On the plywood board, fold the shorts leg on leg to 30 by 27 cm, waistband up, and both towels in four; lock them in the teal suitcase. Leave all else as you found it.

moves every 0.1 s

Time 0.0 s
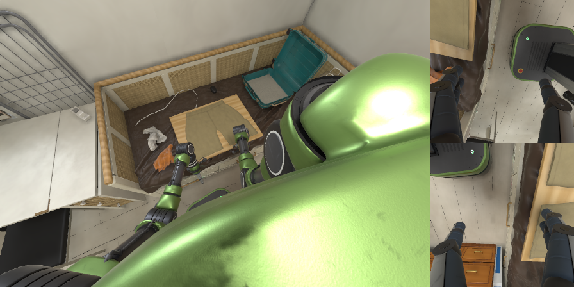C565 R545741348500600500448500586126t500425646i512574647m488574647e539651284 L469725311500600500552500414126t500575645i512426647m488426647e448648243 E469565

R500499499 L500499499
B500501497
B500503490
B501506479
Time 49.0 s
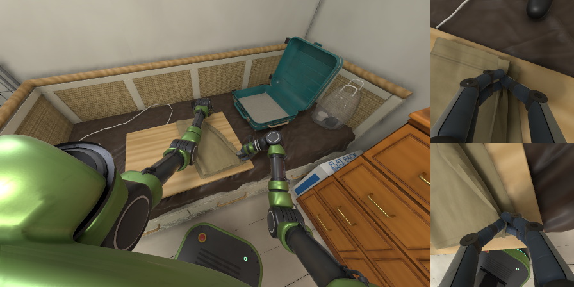C552 R540679364470594515595528510000t500497645i512507649m488512645e564643272 L475678447456585531578518560000t500506645i512495647m488495646e470623334 E522552

hold
R500500499
hold
Rt500510495i500486493m500496499 Lt500489494i500509495m500508496
Rt500496498i500499496m500503500 Lt500501498i500497498m500496499
Rt500482500i500514498m500511501 Lt500515500i500484499m500484500
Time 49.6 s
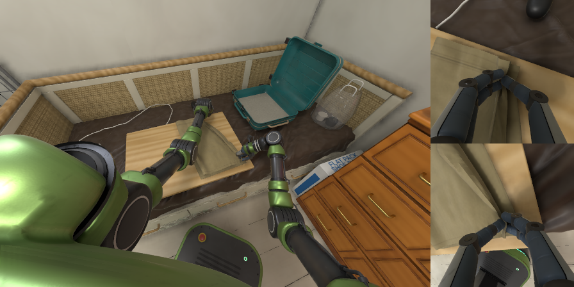C552 R540679364470594515595528510000t500496644i512507648m488513645e564643272 L475678447456585531578518560000t500507644i512493646m488493646e470623334 E522552

Rt500480500i500515498m500513501 Lt500520501i500480500m500480500
Rt500478501i500519499 Lt500519501i500481500m500481500
Rt500488501i500511500m500506501 Lt500510500i500490500m500490500
Ri500506500 Li500496500
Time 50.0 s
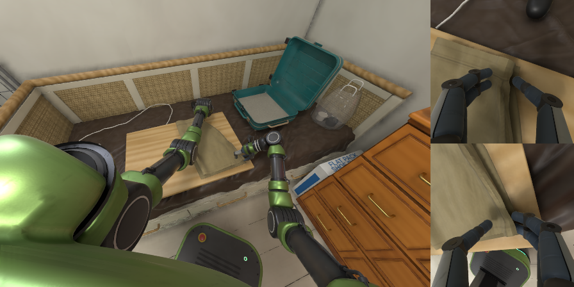C552 R540679364470594515595528510034t500473645i512525647m488525646e564643272 L475678447456584531578518560035t500527645i512475646m488474646e470623334 E522552

hold
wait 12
R508496502501500500500t500494500i500506500m500506500 L501494498500500499500t500506500i500494500m500494500
R516492505502501499500 L501488498500501499500
R523488507503501499500 L501483498501501498500
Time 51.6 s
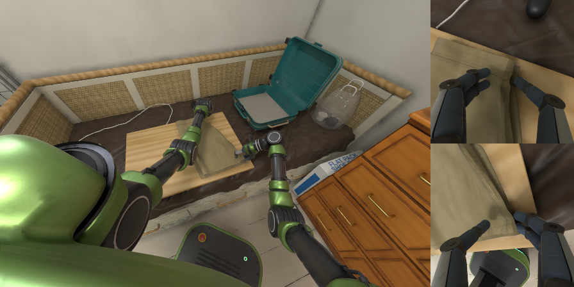C552 R541678365471594516595528510043t500469646i512529647m488529647e565642273 L475677447457585531578518560044t500531645i512471646m488471646e470623334 E522552

R524485508503501498500t500498500 L501479498501502498500
R519483507504500497500 L501478497501502498500
R511480506506500496500 L500477496502503498500
R503479506508499496500 L498477495502504497500
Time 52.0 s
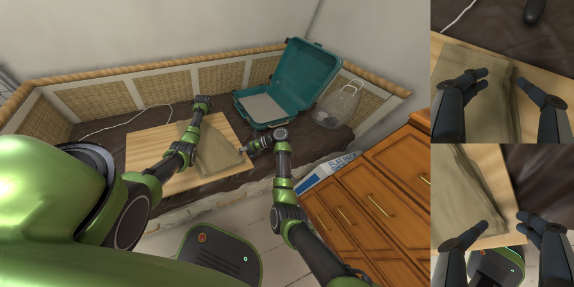C552 R548673368473594520596525510047t500467646i512532647m488531647e567641274 L475670447460585533580515559048t500533645i512468646m488468646e469625333 E522552

R498478507509499495500 L495477493503504497500
R494477511510499495500 L491476491503505497500
R491476515510499495500 L487476489503505497500
R487474519511498495500 L483476486503505497500
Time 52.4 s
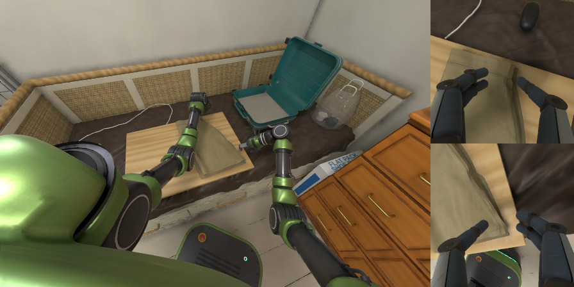C552 R547666371478593529597519514047t500467646i512532647m488531647e566641275 L473663445464586538583510555048t500533645i512468646m488468646e466629329 E522552

R483474522511498495500 L480477484503505497500
R480474525511498495500 L476478482503505498500
R476474527511499495500 L474479482503505498500
R473475528510499495500 L472481481503505498500
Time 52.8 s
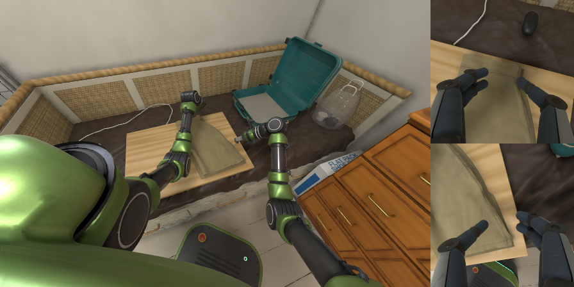C552 R541658380482590540598511518047t500467646i512532647m488531647e563638279 L466656440469585543586506550048t500533645i512468646m488468646e461634325 E522552

R471476528510499495500 L471483481503505497500
R469477527509499495500 L470485481503505498500
R468478527509499496500 L471487481502504498500
R468480524508499496500 L473488482502503498500
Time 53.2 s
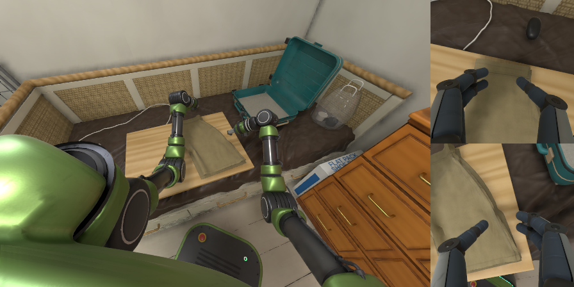C552 R531651389487586549598504519047t500467646i512532647m488531647e558634284 L457651434474584547589502545048t500533645i512468646m488468646e456638320 E522552

R471483521507499497500 L476490484502503498500
R480488514 L484493489
hold
L497498497
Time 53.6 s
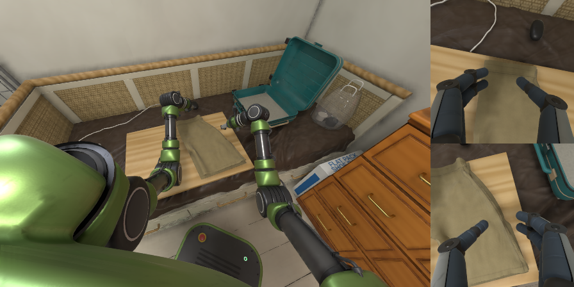C552 R524647395489584553598500520047t500467646i512532647m488531647e554630288 L451649430477584549590500543048t500533645i512468646m488468646e453640317 E522552

hold
R500499499
hold
R501499498 L502499499
R503499498500501500500 L504499500 B501499503
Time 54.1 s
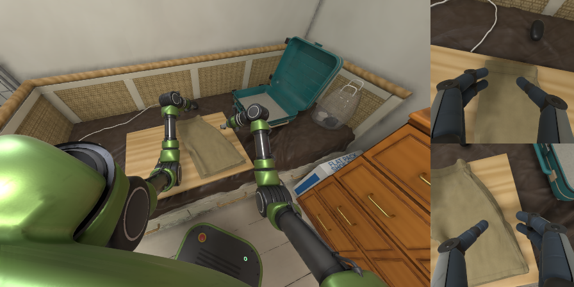C552 R524647395489584554598500520047t500467646i512532647m488531647e554630288 L451649430477584549590500543048t500533645i512468646m488468646e453640317 E522552

R506499497 L508499500500501500500 B501499506
R509499496500502500500 L511498501500502500500 B502498509
R513499494500503500500 L515498501500503500500 B503498511
R515499493500504500500 L519498501500503500500 B504497513
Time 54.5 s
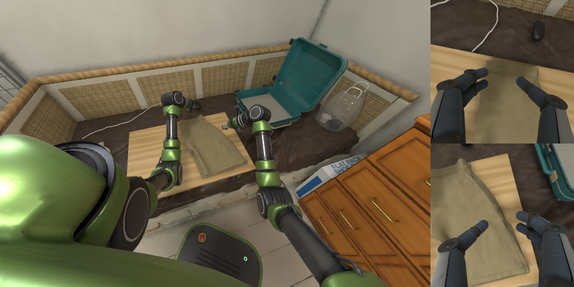C552 R526647394490584554598500519047t500467646i512532647m488531647e555631287 L454649430478584549591500542048t500533645i512468646m488468646e454640318 E522552

R519500492500504500500 L524499501500504500500 B504497516
R520500490500504500500 L527499501500505500500 B505496518
R522498489500505500500 L529498501500505500500 B506496520
R524499488500506500500 L532499501500506500500 B506496521
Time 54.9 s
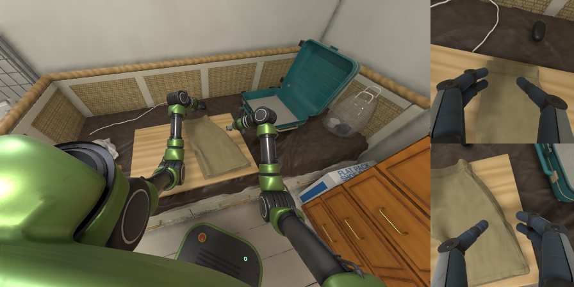C552 R531647392493584554599500512047t500467646i512532647m488531647e554634284 L462649432481584550593500536048t500533645i512468646m488468646e455639320 E522552

R526500487500506500500 L534499501500506500500 B506496523
R526499486500506500500 L535499500500506500500 B506495524
R526499485500506500500 L536498500500506500500 B506495524
R527499484500506500500 L537499499500506500500 B506495524
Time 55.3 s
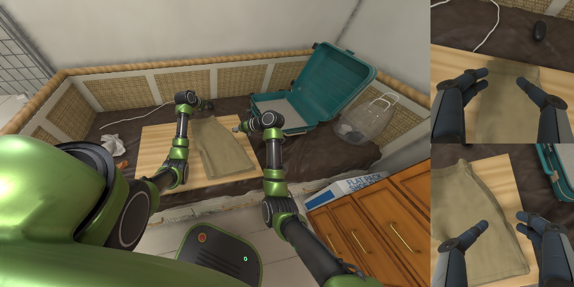C552 R541644389497584554600500506047t500467646i512532647m488531647e559635281 L475647434484584551595500530048t500533645i512468646m488468646e461636321 E522552

R526499484500506500500 L537499498500506500500 B507495524
R525499484500506500500 L535499498500506500500 B507495523
R524499485500506500500 L534499497500506500500 B506496522
R523500485500506500500 L532499497501506500500 B505496521
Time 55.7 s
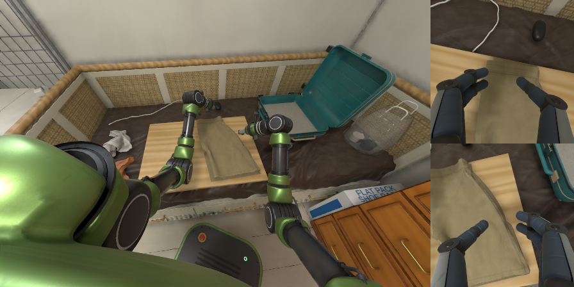C552 R545648383499584555600500500047t500467646i512532647m488531647e559641276 L481650432486584552597500525048t500533645i512468646m488468646e461639321 E522552

R521499485500505500500 L529498496501506500500 B505496519
R518499486500505500500 L527498496500505500500 B504497517
R516499488500504500500 L524499497500504500500 B504497515
R513499490500504500500 L520499497500503500500 B503498512
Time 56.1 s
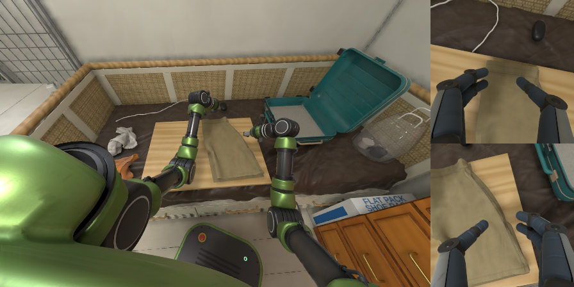C552 R550646381503584555600500493047t500467646i512532647m488531647e558642274 L490649434490584553598500518048t500533645i512468646m488468646e462637323 E522552

R511499492 L516499497500503500500 B503498509
R508500493500502500500 L512499497 B502499507
R505499496 L507499498
R503499497
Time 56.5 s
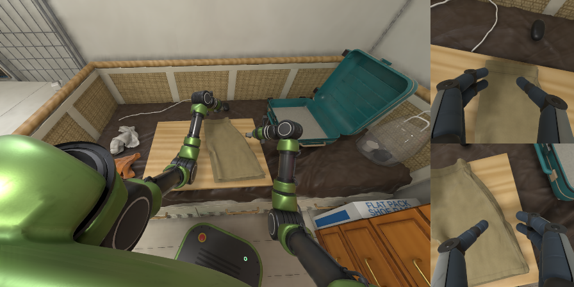C553 R554649374504584554600500492047t500467646i512532647m488531647e561646268 L494651428491584553599500516048t500533645i512468646m488468646e465639318 E522552

R502499497 L503499499 B500499501
R503499497500501500500 L504499498500501500500 B501499503
R505500496 L507499498 B501499505
R507500495500502500500 L510499498500502500500 B502499507
